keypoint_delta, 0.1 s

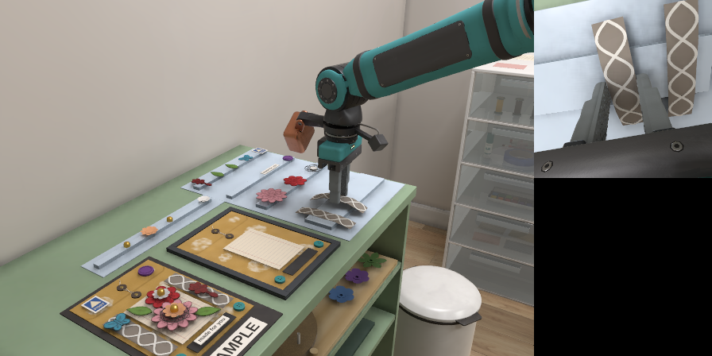R 139 468 932, 0 100 0, -51 0 -86, 28. Camera 494, -1 42 91, 100 2 0

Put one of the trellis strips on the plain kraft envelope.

R472478474497500495503500505
